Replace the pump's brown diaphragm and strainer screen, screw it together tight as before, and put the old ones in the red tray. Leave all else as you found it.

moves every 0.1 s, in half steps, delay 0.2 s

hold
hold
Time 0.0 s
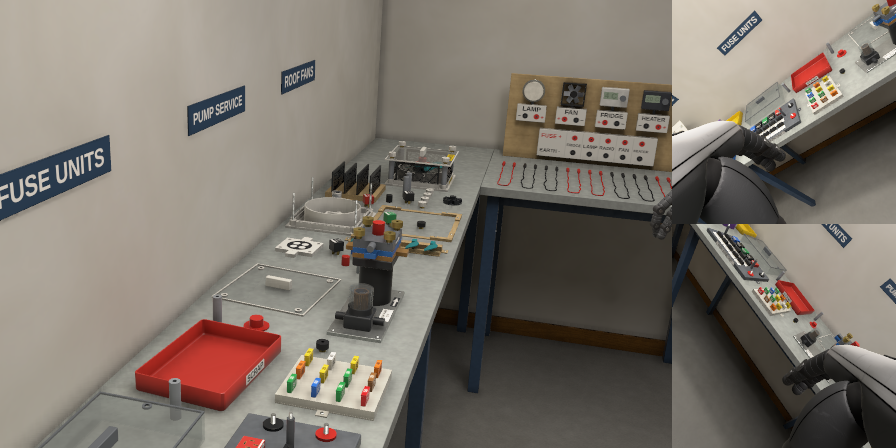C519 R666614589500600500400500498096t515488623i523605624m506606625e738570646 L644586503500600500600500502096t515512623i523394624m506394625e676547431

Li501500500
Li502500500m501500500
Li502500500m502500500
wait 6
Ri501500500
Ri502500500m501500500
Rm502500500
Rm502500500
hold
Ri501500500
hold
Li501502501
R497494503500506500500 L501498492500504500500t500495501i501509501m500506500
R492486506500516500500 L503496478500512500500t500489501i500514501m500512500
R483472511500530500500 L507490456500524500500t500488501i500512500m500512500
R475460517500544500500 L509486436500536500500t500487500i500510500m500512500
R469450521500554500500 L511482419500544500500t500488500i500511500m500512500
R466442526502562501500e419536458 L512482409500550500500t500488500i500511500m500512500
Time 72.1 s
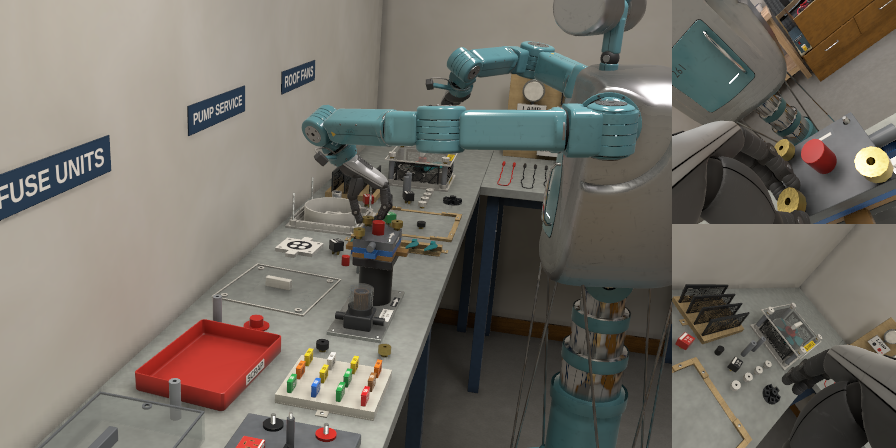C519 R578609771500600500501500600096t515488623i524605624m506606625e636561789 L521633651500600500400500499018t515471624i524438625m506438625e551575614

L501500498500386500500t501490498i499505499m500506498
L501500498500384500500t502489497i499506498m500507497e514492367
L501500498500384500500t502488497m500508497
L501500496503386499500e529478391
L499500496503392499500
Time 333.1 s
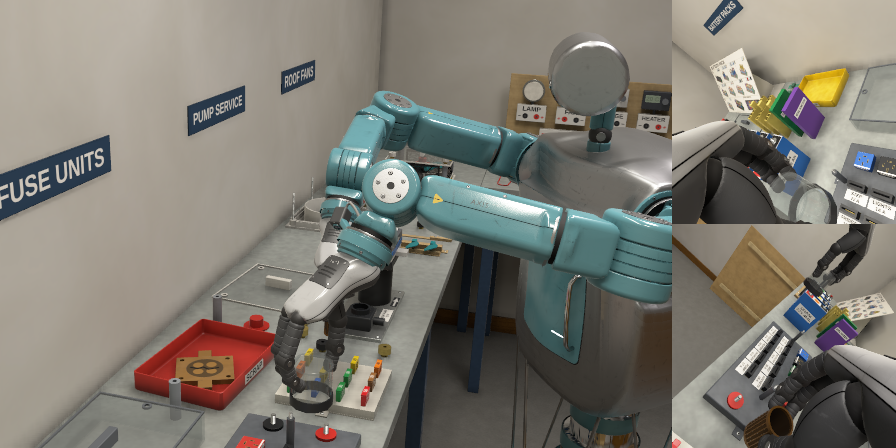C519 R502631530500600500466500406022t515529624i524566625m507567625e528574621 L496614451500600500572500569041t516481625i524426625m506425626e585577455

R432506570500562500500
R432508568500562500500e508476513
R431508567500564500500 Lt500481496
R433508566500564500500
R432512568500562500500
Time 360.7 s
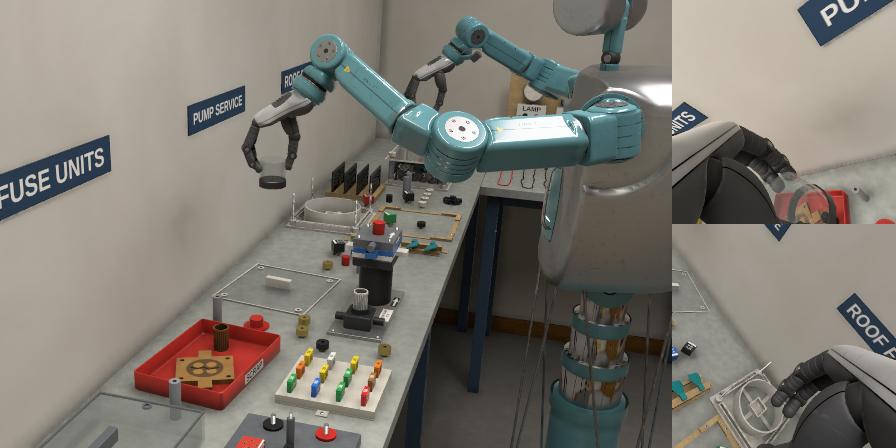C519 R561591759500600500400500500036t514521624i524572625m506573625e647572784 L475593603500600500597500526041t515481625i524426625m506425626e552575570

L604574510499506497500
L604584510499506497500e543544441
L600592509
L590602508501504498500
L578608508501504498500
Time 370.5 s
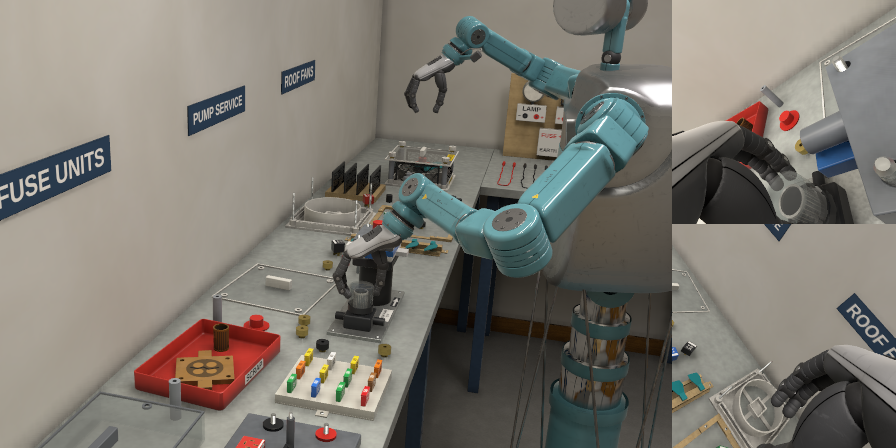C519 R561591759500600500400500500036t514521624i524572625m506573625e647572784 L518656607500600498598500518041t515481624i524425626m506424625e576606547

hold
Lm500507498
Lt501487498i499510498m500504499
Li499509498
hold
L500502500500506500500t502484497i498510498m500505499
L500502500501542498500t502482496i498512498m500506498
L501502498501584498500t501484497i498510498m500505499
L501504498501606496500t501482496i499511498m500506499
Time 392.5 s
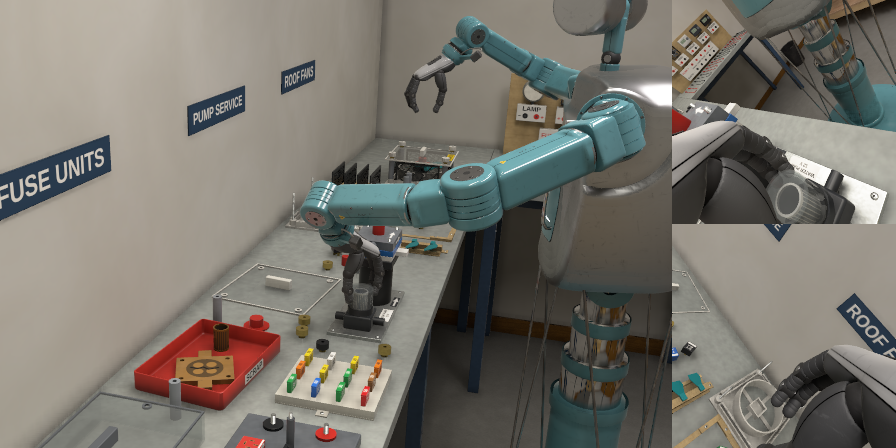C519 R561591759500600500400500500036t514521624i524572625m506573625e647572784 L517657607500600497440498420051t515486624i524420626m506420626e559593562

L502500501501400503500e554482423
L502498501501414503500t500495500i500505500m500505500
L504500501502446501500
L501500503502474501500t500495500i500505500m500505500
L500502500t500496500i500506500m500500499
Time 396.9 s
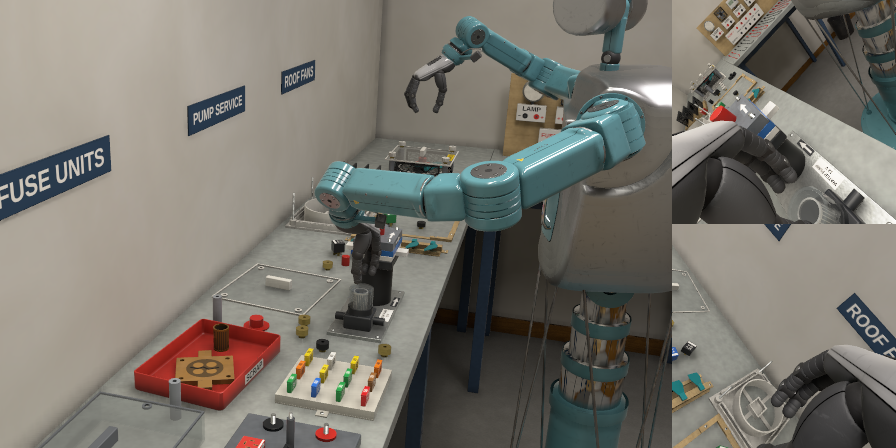C519 R561591759500600500400500500036t514521624i524572625m506573625e647572784 L518645605500600498461498408035t515478625i524428626m506427626e564589550

L532524418503448499500t500498500i500501500m500502500
L531550422503450499500
L525568433500458500500
L519578450500468500500t500501500i500499500
L513574468500480500500
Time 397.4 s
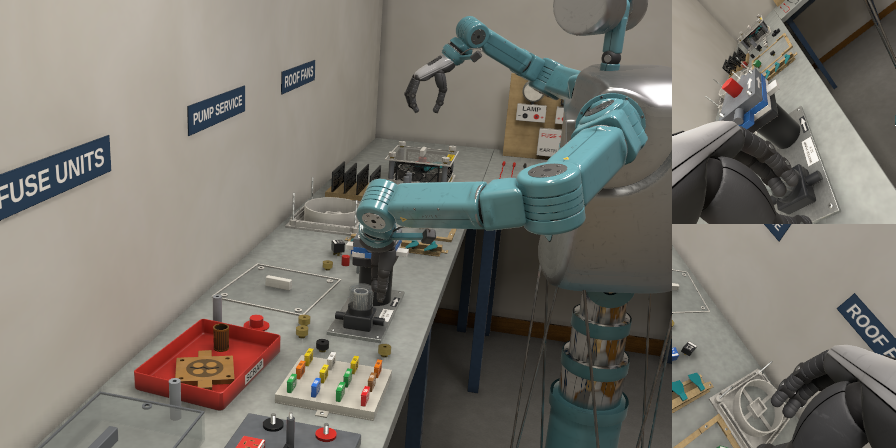C519 R561591759500600500400500500036t514521624i524572625m506573625e647572784 L526649585500600500503500400030t515476625i524431626m506430626e582583531

L506558483500490500500e502506501
L502538494
hold
L502506501
L500500500
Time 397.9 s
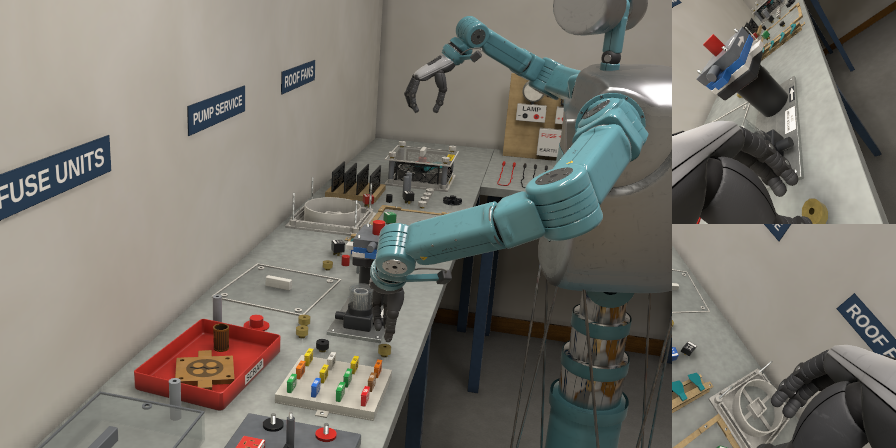C519 R561591759500600500400500500036t514521624i524572625m506573625e647572784 L528663579500600500516500401030t515476624i524430626m506430626e587584528

hold
L500502500
L501516498
L501534496500498500500t500498500i500503500m500503500
L501542498t500495500i500506500m500506500
L500538500t500495500i500506500
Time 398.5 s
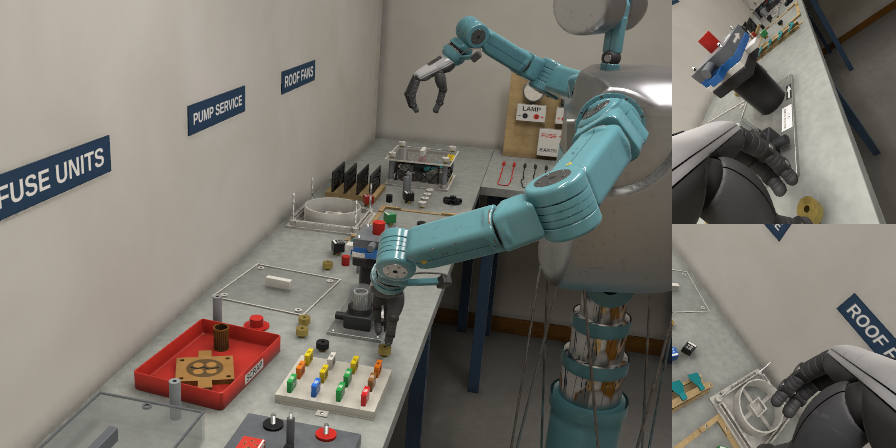C519 R561591759500600500400500500036t514521624i524572625m506573625e647572784 L528666579500600500516500401030t515476624i524431626m506430626e586585529

L500524500t500495500i500506500m500506500
Lt500496500
Lt500498499i500502499m500501499
Lt500492498i499503499m500503498
Lt501487496i499506498m500505497
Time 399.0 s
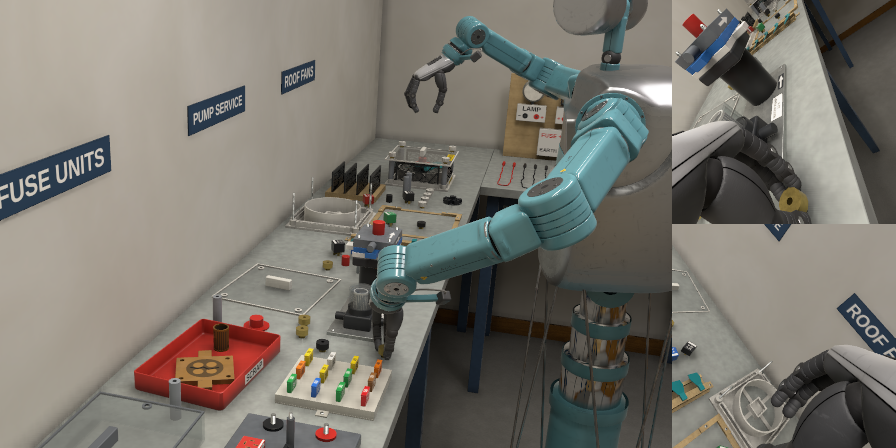C519 R561591759500600500400500500036t514521624i524572625m506573625e647572784 L528672579500600500517500401019t515471625i524438626m506437626e585588530

Lt501486496m500506497
Lt501486496i499508498m500507498
L500492500
L500474500
L499454502499496502500m499507497
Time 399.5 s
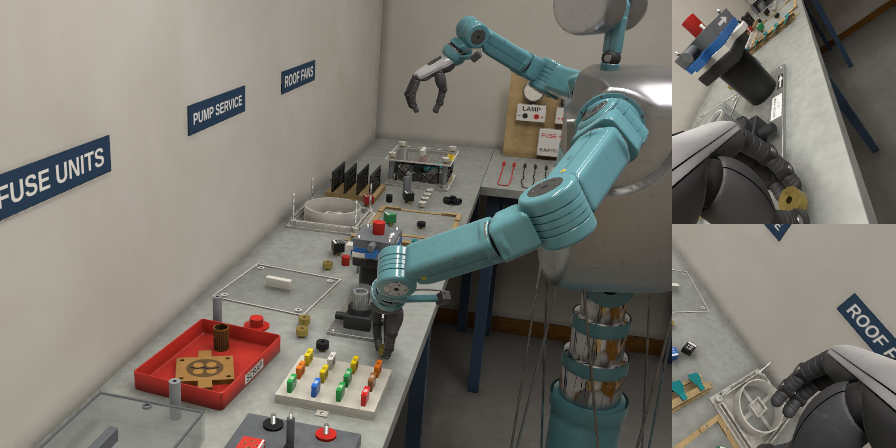C519 R561591759500600500400500500036t514521624i524572625m506573625e647572784 L529672579500600500517500401016t515469624i524438626m507438625e585588530

L499436508500488500500
L502426520500474500500
L502424532500456500500
L503430539500444500500
L505440542501440498500
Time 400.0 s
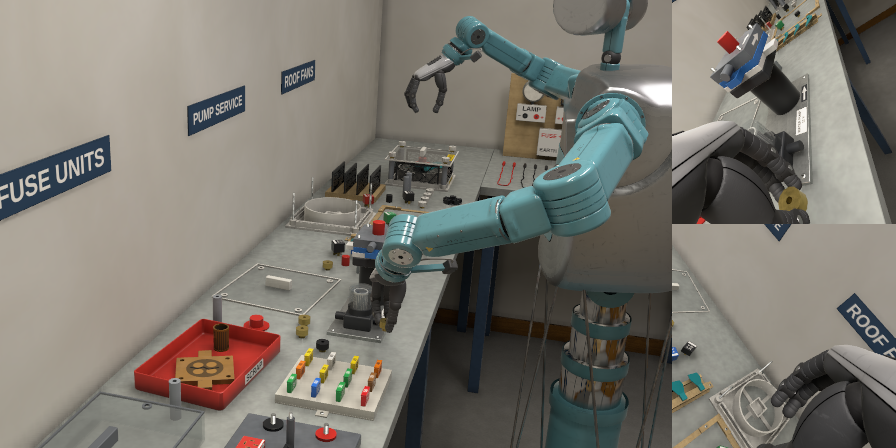C519 R561591759500600500400500500036t514521624i524572625m506573625e647572784 L529658582500600499530499405016t515470624i524439626m506438625e589582527

L505450542503440499500
L503456541503440499500
L502460543502440501500
L501460547500436500500
L500460549500430500500
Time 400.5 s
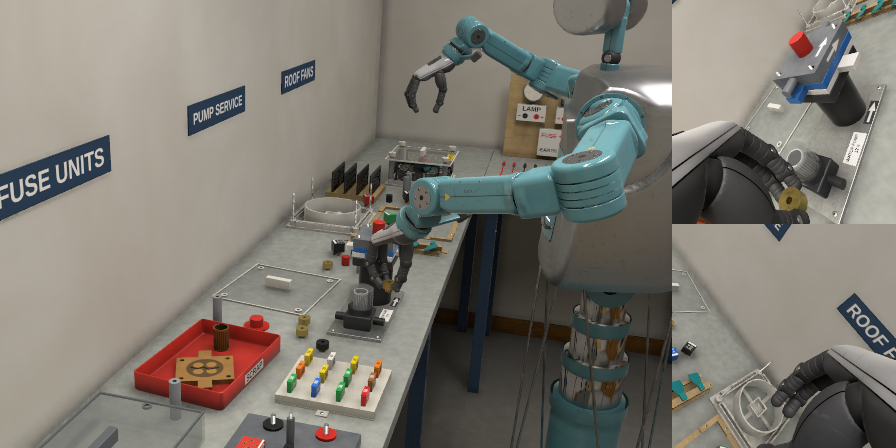C519 R561591759500600500400500500036t514521624i524572625m506573625e647572784 L530643592501600500574499433016t515470624i524439626m506438625e593576524

L500460551502424501500e440528539
L501462553502422501500
L503464552502422501500
L503468552500424500500
L505472553500424500500
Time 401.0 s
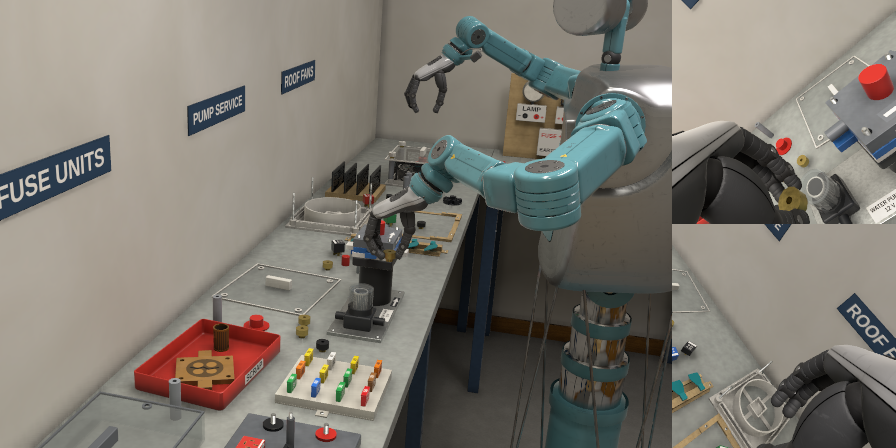C519 R561591759500600500400500500036t514521624i524572625m506573625e647572784 L530633606500600501600500492016t515470624i524439626m506438625e581582531

L505474554501424498500e413510618
L505480554501426496500e417446613
L504482550499430497500e428402604
L503484541498434499500e449400594
L502490539500438500500e466424586
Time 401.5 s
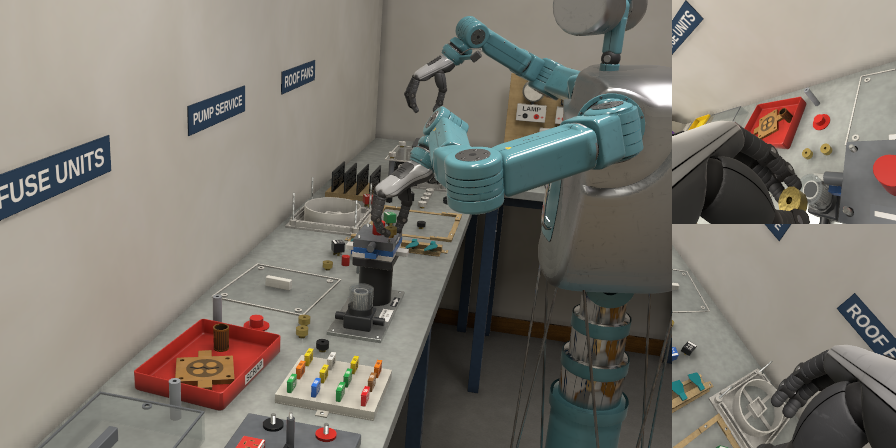C519 R561591759500600500400500500036t514521624i524572625m506573625e647573784 L531626620500600502583499556016t515470624i524439626m506438625e558585558

L501502534500448500500e479450573
L501518522500470500500e489474549
L501526509500488500500e496488524
L502518501e499496504
L500506500e500498500
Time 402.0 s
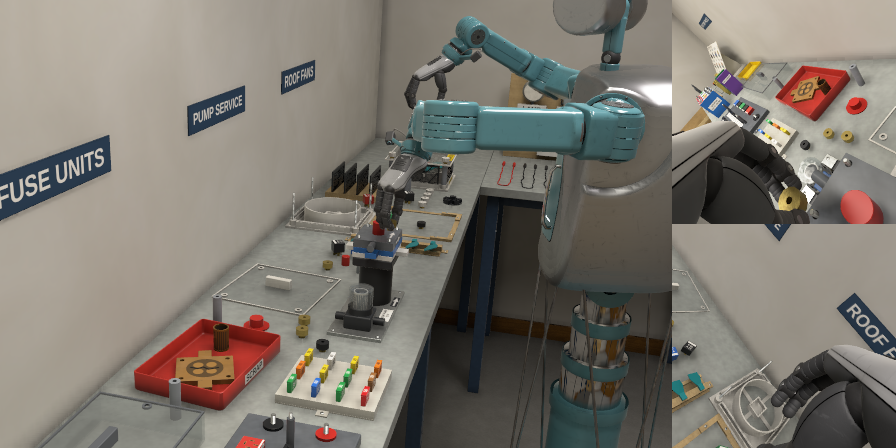C519 R561591759500600500400500500036t514521624i524572625m506573625e647572784 L532627628499600501553500585016t515470624i524439626m506438625e550567578

hold
hold
hold
L500502500501500503500
L499504502502500507500e500494500
L500506500502500507500e500488506
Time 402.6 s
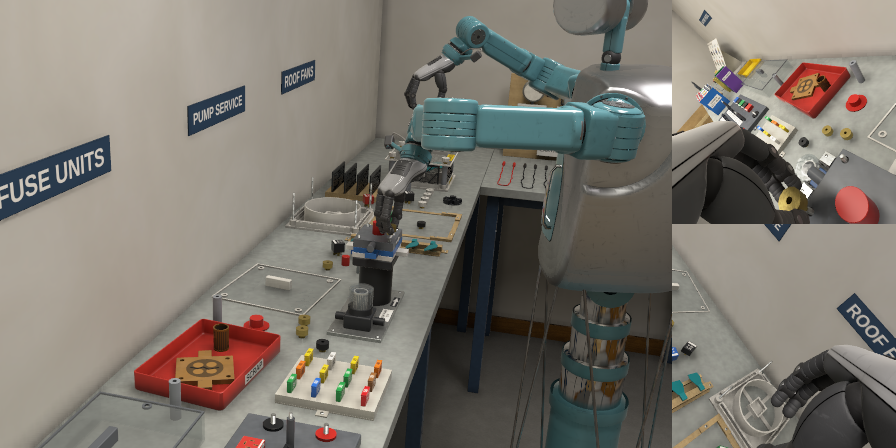C519 R561591759500600500400500500036t514521624i524572625m506573625e647572784 L532629628499600501552499585016t515470624i524439626m506438625e550566579

L500506500e500486506
L502508501t502486496i498508497m500505498e500490506
L500508500e500490506
L500508500e500490506
L500508500e500490506
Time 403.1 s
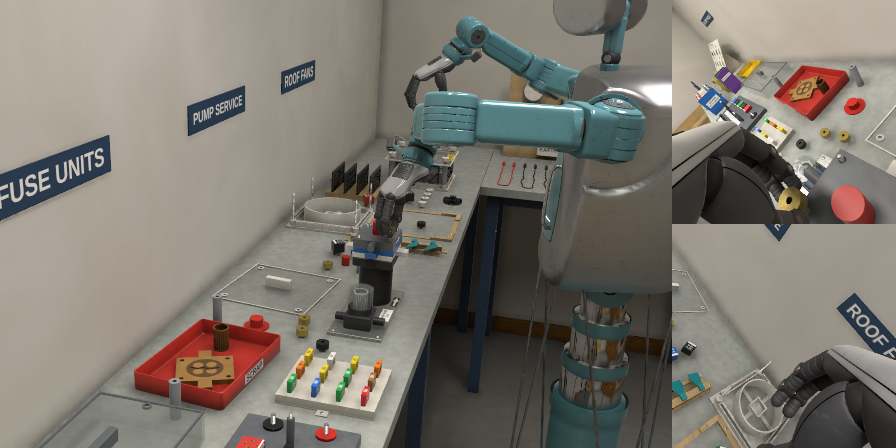C519 R561591759500600500400500500036t514521624i524572625m506573625e647572784 L532630628496600502552501585016t515470624i524439626m506438625e550564580

L500504500e501492504
hold
hold
hold
hold
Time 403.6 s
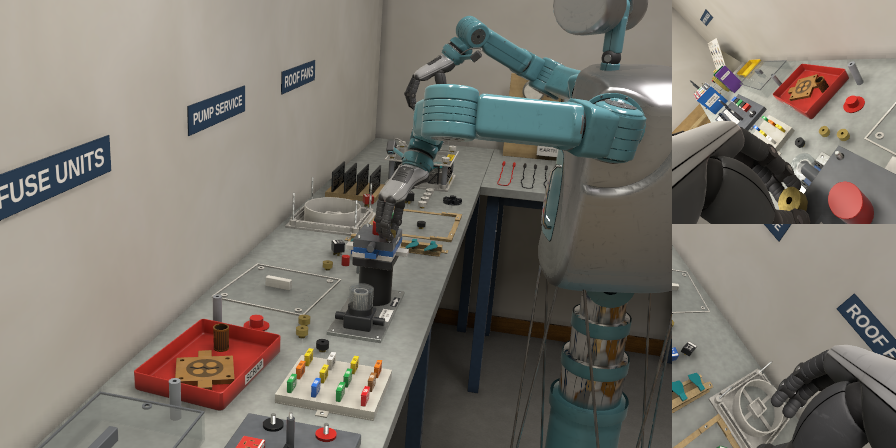C519 R561591759500600500400500500036t514521624i524572625m506573625e647572784 L532632628496600502552500585016t515470624i523439625m506438625e550562581

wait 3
L500500500497546501500
L498500499495592502500
L498500499495612502500e522480423
L498500499495614502500
L498500499495616502500e543486400
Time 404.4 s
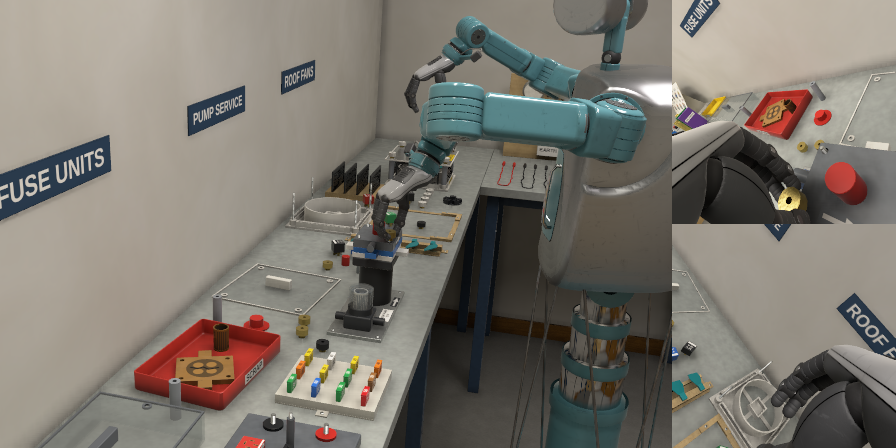C519 R561591759500600500400500500036t514521624i524572625m506573625e647572784 L532632628496600502583503556016t515470624i523439625m506438625e551561575

L498500499496616501500
L500500500497614501500
Re499500502 L500502500497612503500e551492425
L500502500497598503500
L500500500497582501500
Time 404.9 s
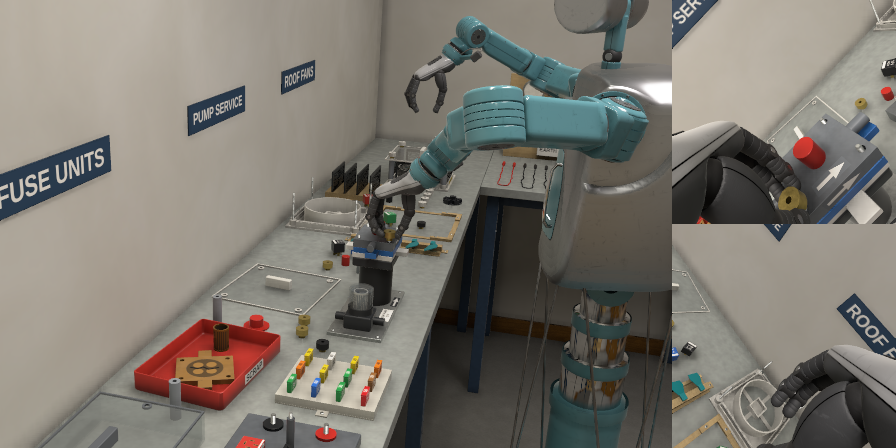C519 R561591759500600500400500500036t514521624i524572625m506573625e648572784 L532632628496600502590504457016t516469624i523438625m506438625e562558551

L500502500498574499500
L500502500497562501500e497442528
Re496506499 L497500501497548501500e493460527
L497500501497542501500
L497500501499542502500t500487496
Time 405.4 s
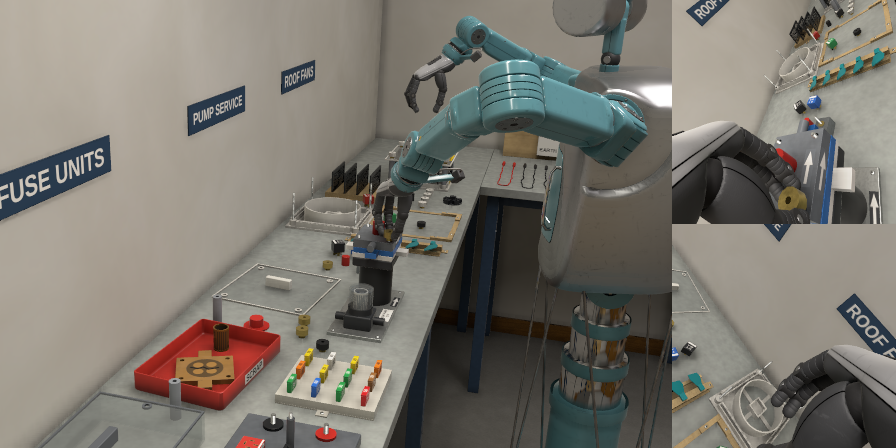C519 R561591759500600500400500500036t514521624i524572625m506573625e648572784 L532632628496600502543503410016t516469624i523438625m506438625e567549547

L497500501499544502500e497562478
Re498500499 L497502501497552501500e493572485
L498502499496572501500e481578506
L498500499496592501500
L498500499497606501500
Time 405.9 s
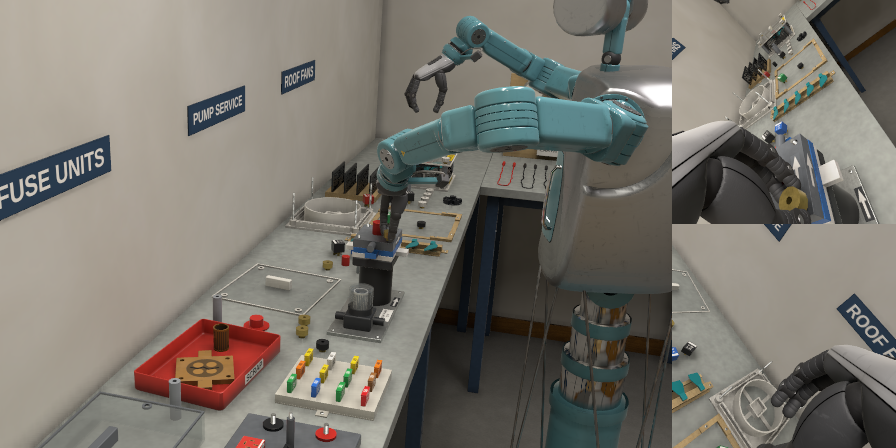C519 R562591759500600500400500500036t514521624i524572625m506573625e647572784 L532632628496600501502501400016t516470624i523439625m506439625e566557546

L499502502497614503500
L499502502495616502500e452512591
L499500502493616502500t498487496
L499500502492618504500e464500600
L500502500494618504500e471490598
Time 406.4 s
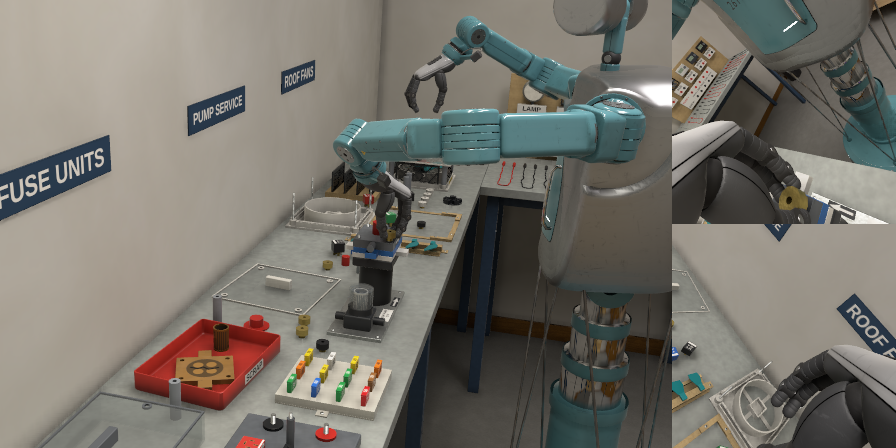C519 R561591759500600501400500500036t514521624i524572625m506573625e647572784 L532632628496600503418498442016t516470624i523438625m506439625e556567560

L500500500495616502500
L499500502492610504500t498490497i499506498m501503499e487490574
L499500502493578502500t500497499i500502499m500501499
L499500502495542502500t500501500i500499500m499500500
L498500499497516501500t500501500m499499500
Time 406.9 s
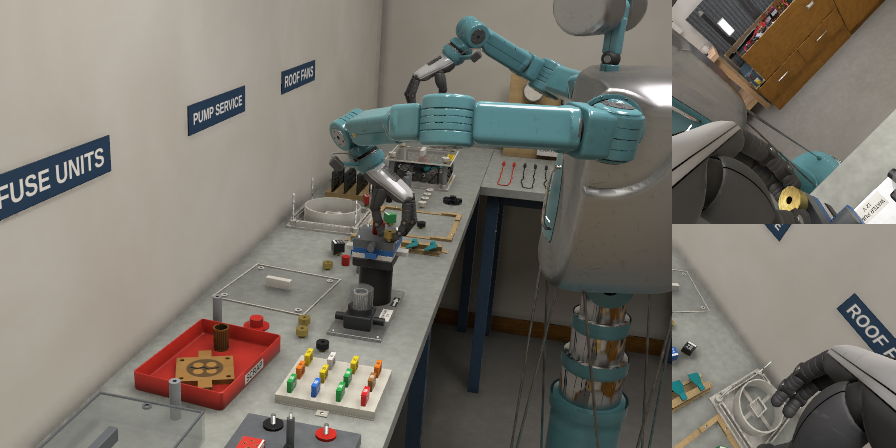C519 R561591759500600500400500500036t514521624i524572625m506573625e647573784 L532632628496600503407495538016t516470624i524438625m506438625e549566582

L498500499t500502500i499499500m500498500
Lt500502500i500498500m500497500
Lt500504500i500495500m501494500
Lt499503500i500494500m501494500
Li500496500m501496500
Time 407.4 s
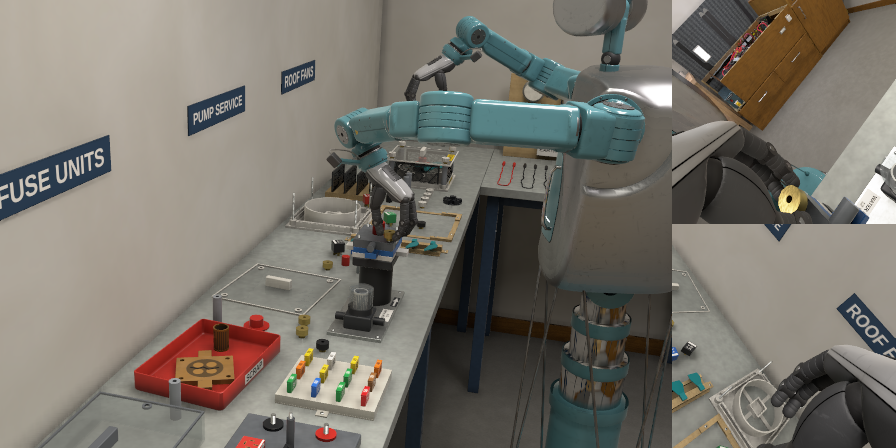C519 R561591759500600500400500500036t514521624i524572625m506573625e647573784 L531632628496600502412496548022t516472624i524435625m505435625e549565586

L500500500502478501500t499501500i500499500m500499500e501496490
L501500498504438499500
L501498498504406499500
L501498498505396498500e514504429
L501496498505394498500
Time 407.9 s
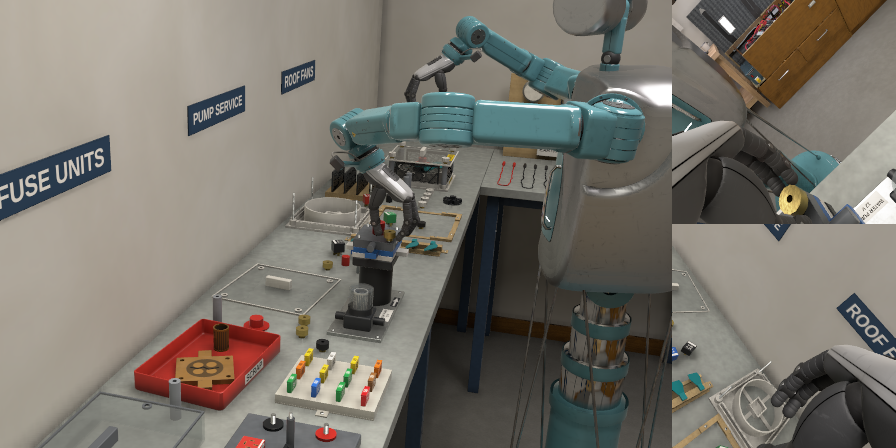C519 R561591759500600500400500500036t514521624i524572625m506573625e647572784 L531632628495600502402495521030t515475624i524430625m506430625e549565583

L501496498505394498500e528496412
L501498498506394496500
L501500498505396498500
L501500498505396498500e546488416
L502500501505396498500
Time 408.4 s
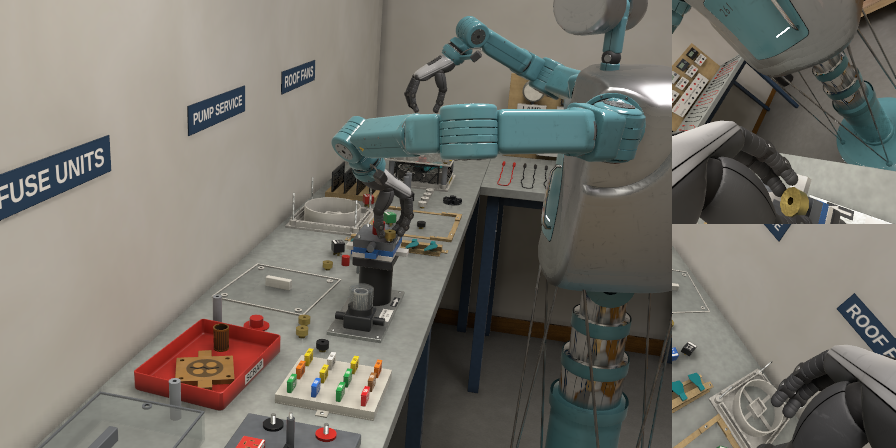C519 R561591759500600500400500500036t514521624i524572625m506573625e647572784 L532631628496600501427498431030t515475624i524431625m506431625e555566562

L502498501505402498500
L502498501504416499500e533474460
L500500500504426499500
L499500502504432499500
L501500503505436498500m500498501e514494484
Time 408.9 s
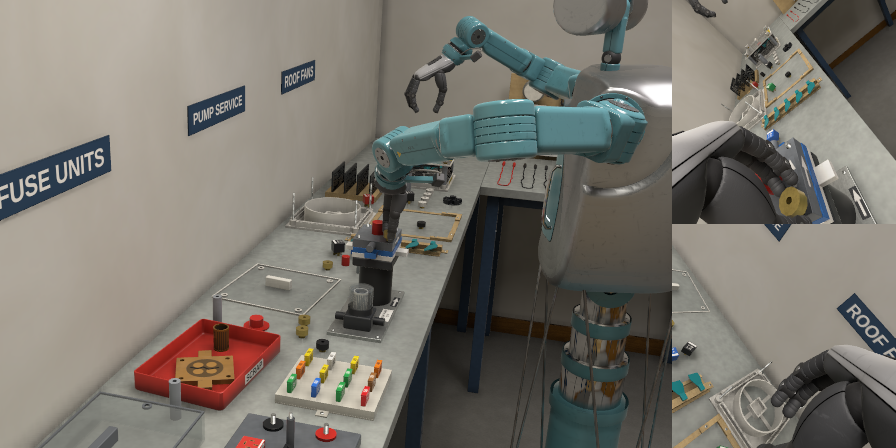C519 R561591759500600500400500500036t514521624i524572625m506573625e647572784 L532631627495600501504501400029t515475624i524431625m506432625e566561545

Re498506499 L501500503503438497500e510522484
L499502502503436499500e507542486
L497500501503428499500
L498500499504418499500
L495496502504408499500
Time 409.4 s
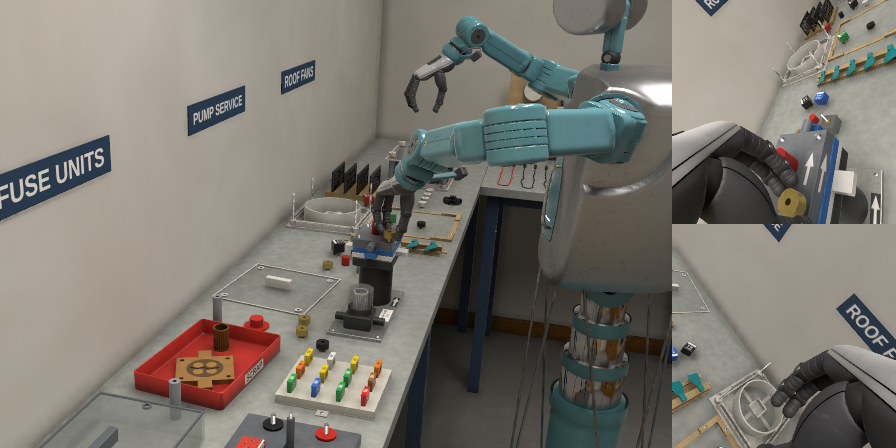C519 R561591759500600500400500500036t514521624i524572625m506573625e647573784 L533632628496600501559503419030t515475624i524431625m506430625e569562541

L497498503504398499500
L497500503504394499500
L497502501504394499500e444510591
L498502499505394498500
L499502502503394497500e456510597
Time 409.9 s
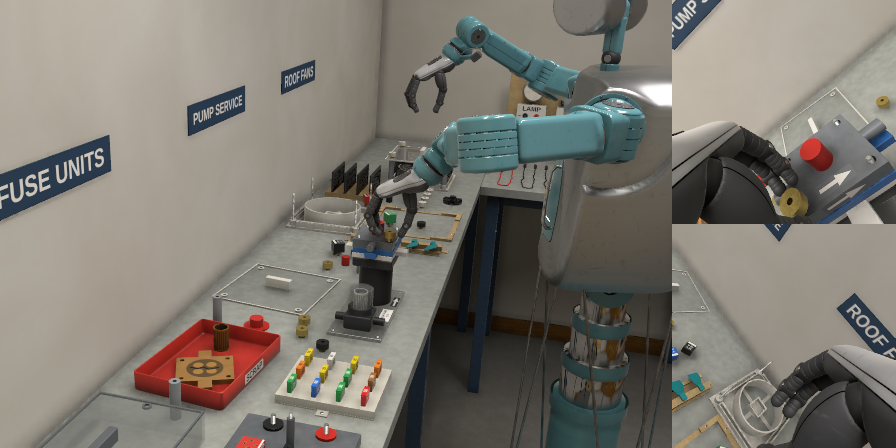C519 R561591759500600500400500500036t514521624i524572625m506573625e647573784 L532631628496600502600504493030t515475624i524431625m506430625e561568551

L501504503503394497500e464488600
Re504494501 L499504502503394497500m500501500e475456599
L500500500501416498500t500496500i500505500m500505500e485450573
L500498500500450500500e494470542
L501500498500478500500t500496500i500505500m500505500
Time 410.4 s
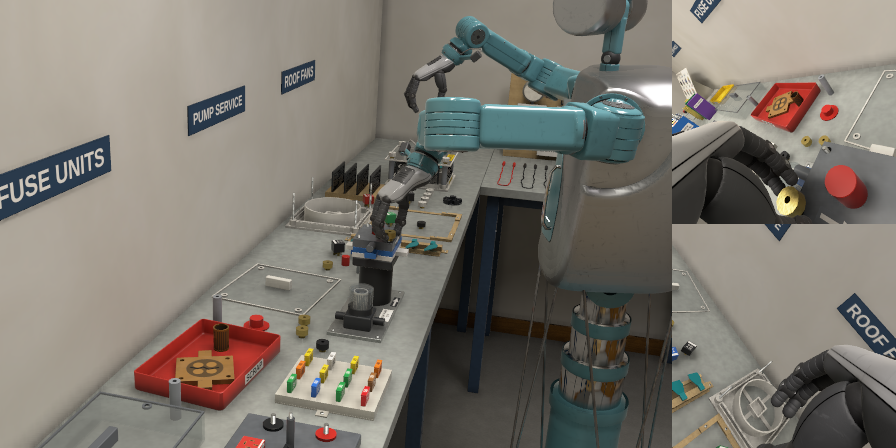C519 R561591759500600501400500500036t514521624i524572625m506573625e647573784 L531632628496600503564501577029t515475624i524431625m506431625e550566575

L498500499500492500500t500497500i500505500m500505500
Lt500497500
Lt500499500i500501500m500501499
Lt501495499i500502499m500504498
L502502501500510500500t501489497i499505498m500507497
L502500501498546499500t501487496i499506498m500508497e506482477
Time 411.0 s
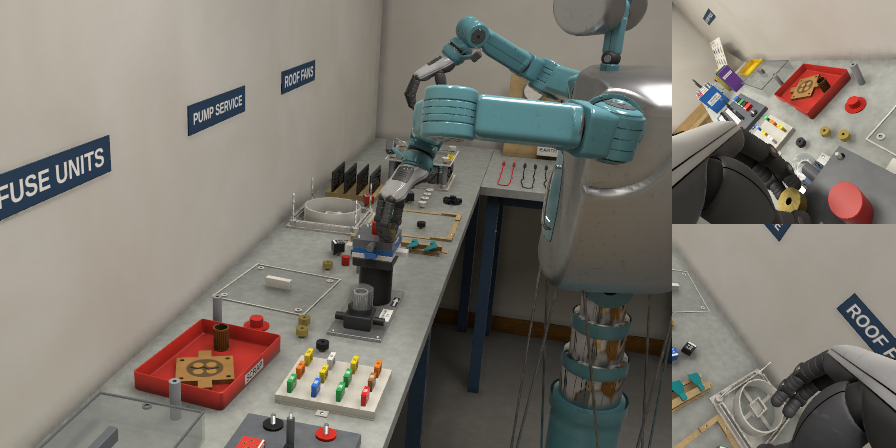C519 R561591759500600500400500500036t514521624i524572625m506573625e647573784 L531632628495600502551501586019t515471624i524438626m506436626e550562581

L500500500497584501500
L500500500495602502500t500492498i499505499m499507498
L501500498495606502500t500491498e527484421
L501500498496606501500t500489497i499506498m500508497
L503500499496604501500t500487496i499506498e544492401
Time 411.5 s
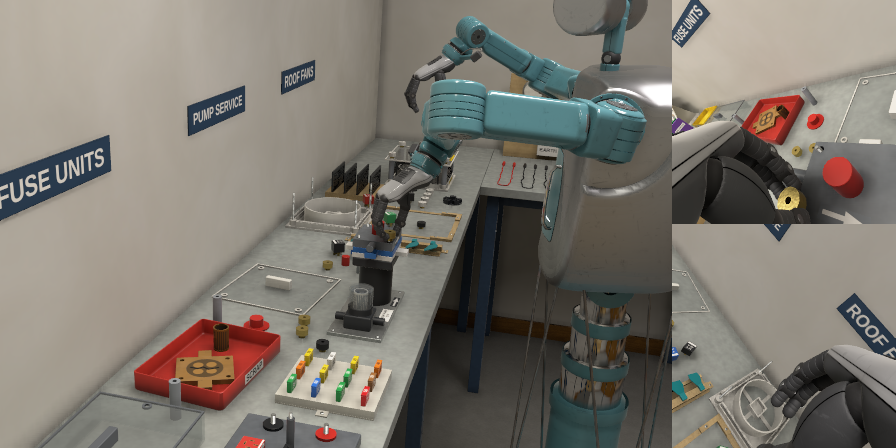C519 R561591759500600500400500500036t514521624i524572625m506573625e647573784 L532632628495600502586503550016t516469624i524439625m506437625e552559572

L503500499497604501500
L501500498497604503500e554512411
L501502498495600502500
L501502498496594501500
L501500498498578499500
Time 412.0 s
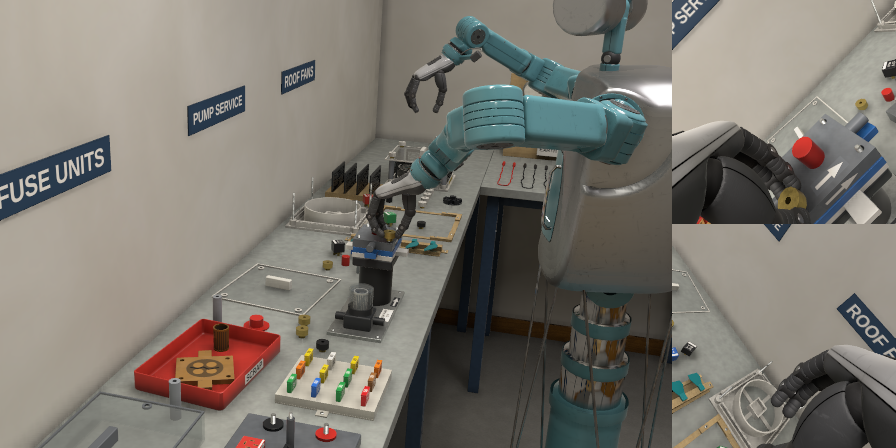C519 R561591759500600500400500500036t514521624i524572625m506573625e647573784 L532632628496600502591505458016t516469624i524439625m507437626e563558549

L501500498500560500500
L499502497497552501500
L498500499497548501500
L498500499497550501500e492518504
L498502499497556501500t499490498i499505499e493554489
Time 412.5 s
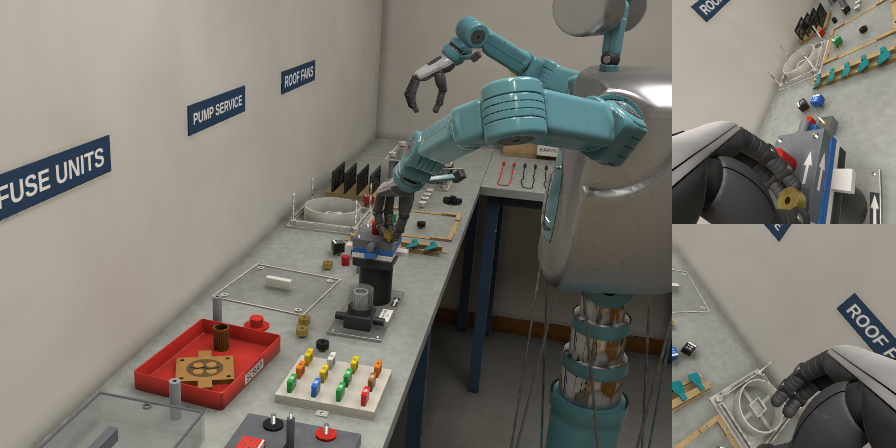C519 R561591759500600500400500500036t514521624i524572625m506573625e647573784 L532632628496600502545504411016t516469624i524439625m507437626e568553545

Re500504500 L499502497497560501500t498491498i500504499m499506498e492564493
L498500499497564501500t498490497i500505498m499507497e485560507
L499502497497580503500t498488496i499506498m499508497
L499502497497596503500t498487496
L498500499495606502500e452514572
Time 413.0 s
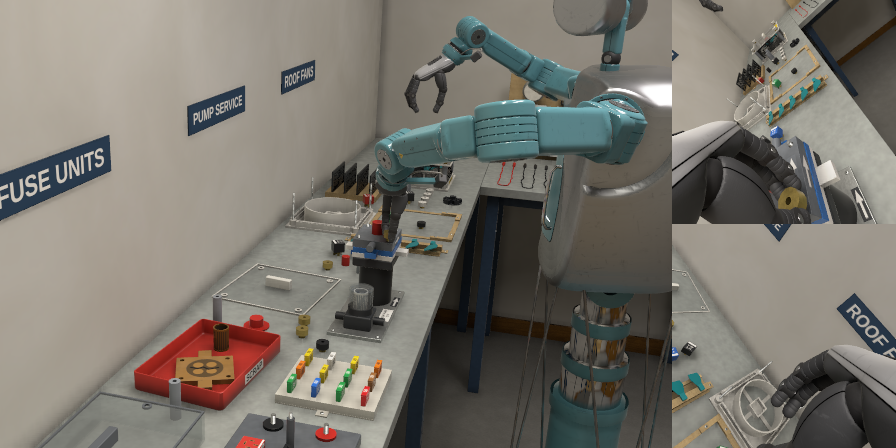C519 R561591759499600500400499500036t514521624i524572625m506573625e647573784 L532632628496600502497502400016t516469624i524439625m506437626e566563545

L496500501495608502500
L497500501495606502500
L497502501495606502500e463502591
L497502501492608504500
L497500503492608504500e475488593
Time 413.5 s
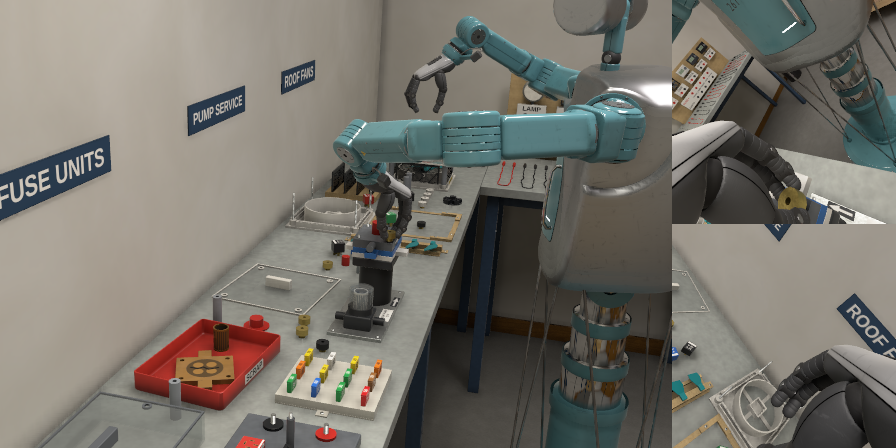C519 R561591759500600500400500500036t514521624i524572625m506573625e647573784 L532632628496600503419498441016t516469624i524439625m506437626e555568562

L497500503492606504500
L499500502494600504500t499491497i499504499m500506497e491482564
L499500502494572504500t499497499i500501499m500502499
L499500502497540503500t500501500i500499500m500499500
L497500501497516501500i500499500m500498500
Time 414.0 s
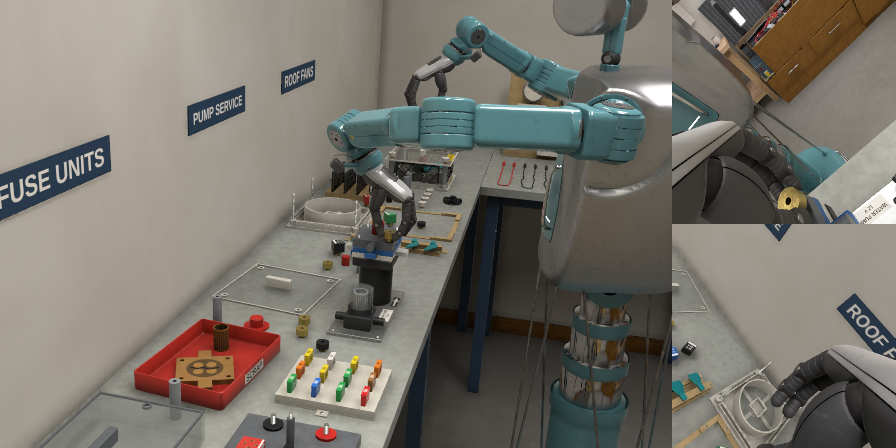C519 R561591759500600500400500500036t514521624i524572625m506573625e647573784 L531632628496600503405496531016t516469624i524439625m506438625e549566582

Lt499501500i500498500m500498500
Lt499502500i500498500m500498500
Lt499505500i500495500m500494500
L500500500i500495500m500495500
Lm500497500
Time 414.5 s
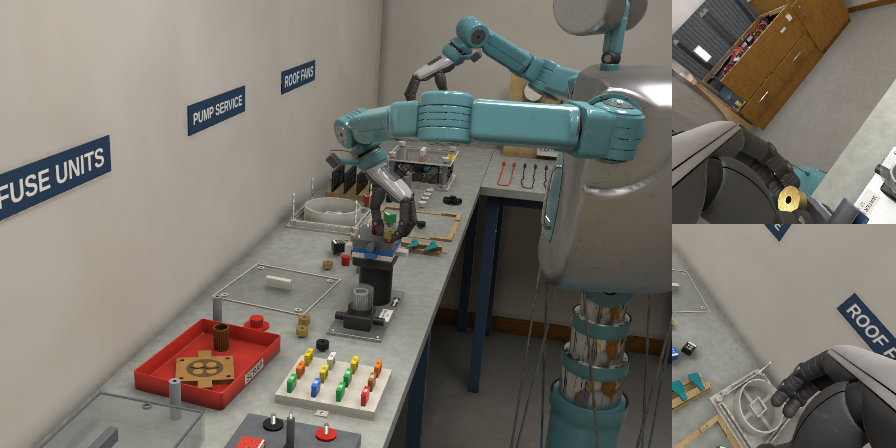C519 R561591759500600500400500500036t514521624i524572625m506573625e647573784 L531632628496600502412496548021t516471624i524436625m506435625e549565586

L500500500502478501500t499501500
L500498500503438499500
L501498498504406499500e505506447
L499498496505396498500
L501498498505394498500e519500420
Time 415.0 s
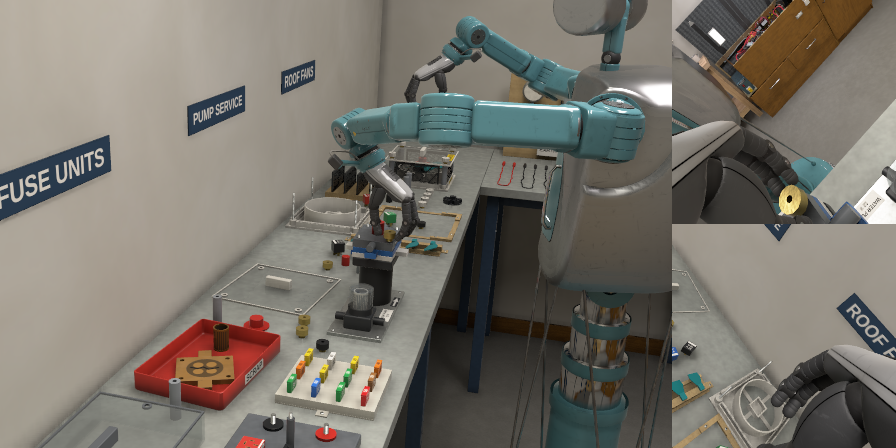C519 R561591759500600500400500500036t514521624i524572625m506573625e647573784 L531632628496600502405495529030t515476624i524431625m506430625e549566583

L501498498505394498500
L500496500505396498500
L503498499505396498500e541494412
L503500499505396498500
L500500500507394498500e550482422
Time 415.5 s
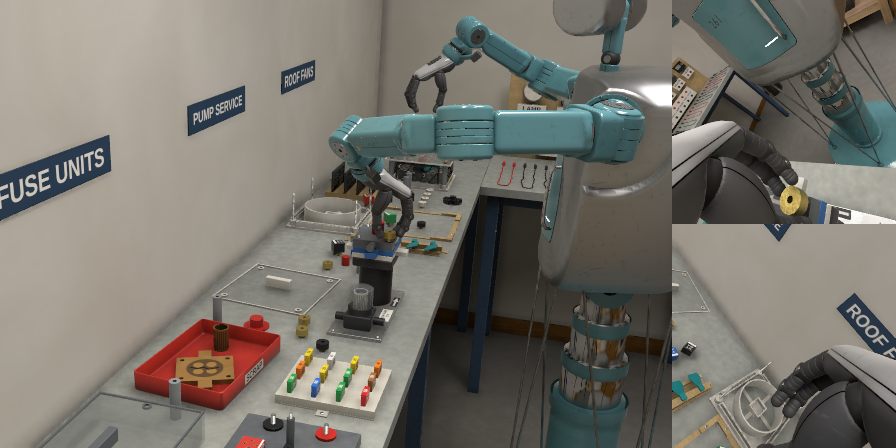C519 R561591759500600500400500500036t514521624i524572625m506573625e647573784 L531632628495600501421497439030t515476624i524431625m506430625e555567562

L502500501507402498500
L502500501504416499500
L502500501503426499500
L499500502503432499500
Re502500501 L499500502503436497500e513494487
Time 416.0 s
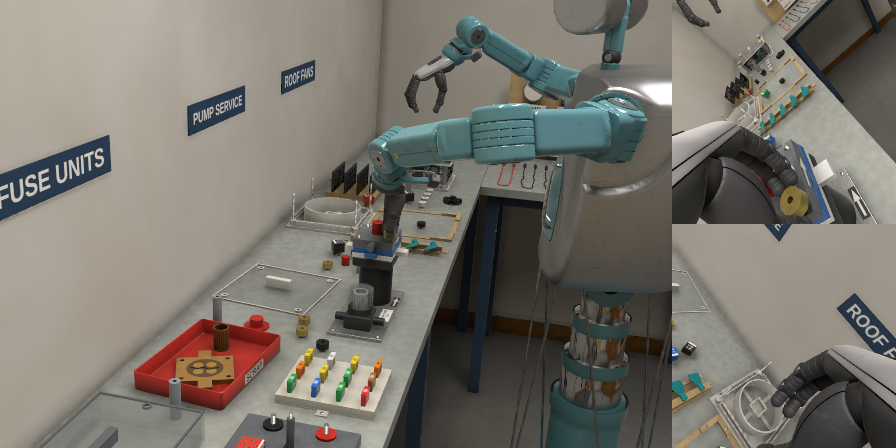C519 R561591759500600500400500500036t514521624i524572625m506573625e647573784 L532632627496600501498501400030t515476624i524431625m506431625e566562545

Re502500501 L499500502505436498500e512520485
L499502502503434499500
L499500502503428499500
L497498501504420499500
L497500501504410499500
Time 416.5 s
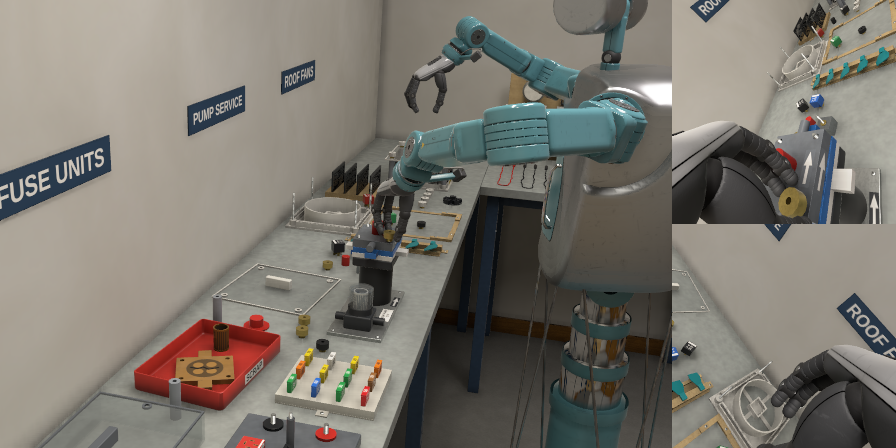C519 R561591759500600500400500500036t514521624i524572625m506573625e647573784 L532632628496600502554503416030t515476624i524431625m506431625e569562541

L497500501504400499500
L497500503504394499500e444512578
L499500504504394499500
L499502502505394498500e449506594
L500504500503394497500
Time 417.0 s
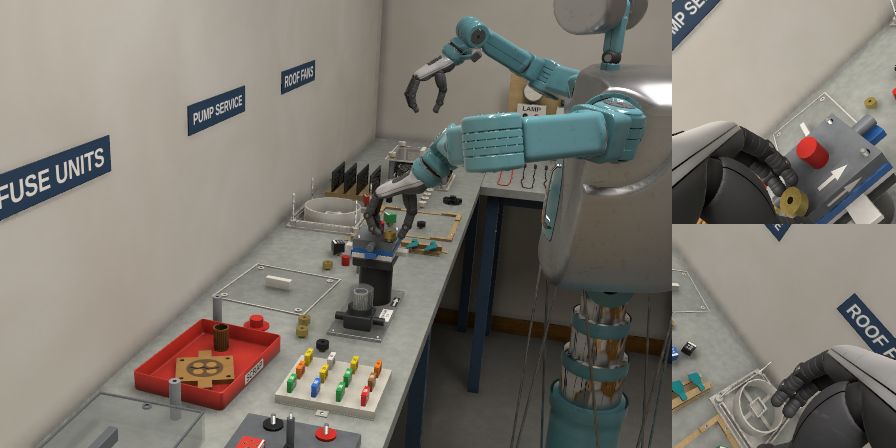C519 R561591759500600500400500500036t514521624i524572625m506573625e647573784 L532632628496600502599504484030t515476624i524431625m506430625e561567551

L500504500503394497500e466498594
L500504500503394497500m500501500e475468593
L497500501501416498500t500495500i500504500m500505500e484458577
L499498502500450500500e493470544
L500500500500478500500i500504500m500505500
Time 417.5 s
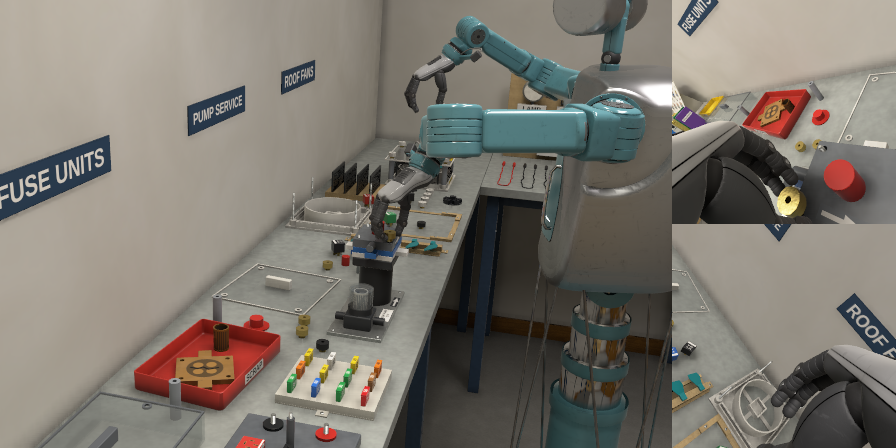C519 R561591759500600500400500500036t514521624i524572625m506573625e647573784 L532632628496600503570501571030t515476624i524431625m506431625e550566575

L501500498501492498500t500496500i500504500m500505500
Lt500496500i500504500
L500500500500500500500t500498499i499500500m500502499
Lt500493498i499501499m500504498
Lt501488496i499504498m500506496
